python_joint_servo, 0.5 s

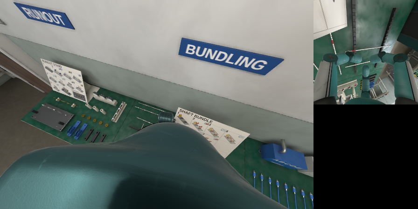R joints -6 -14 134 -11 -108 -147, 248 35 921, -36 20 -91, -77 48 41, 22, tips 0 -19 137, 17 10 136, -17 10 136. Torso joints 763. Base. Camera 92 17 1639, 46 13 -88, 27 -96 0
arm.servo_j([-0.109, -0.236, 2.341, -0.184, -1.892, -2.564])
arm.gripper.move(0.022)
arm.move_thumb(0.000, -0.019, 0.137)
arm.move_index(0.017, 0.010, 0.136)
arm.move_middle(-0.017, 0.010, 0.136)
torso.move(0.763)
base.move(0.000, 0.000, 0.000)

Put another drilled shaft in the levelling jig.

arm.servo_j([-0.526, -0.099, 2.158, -0.348, -1.601, -2.551])
arm.move_index(0.017, 0.009, 0.136)
arm.move_middle(-0.017, 0.010, 0.137)
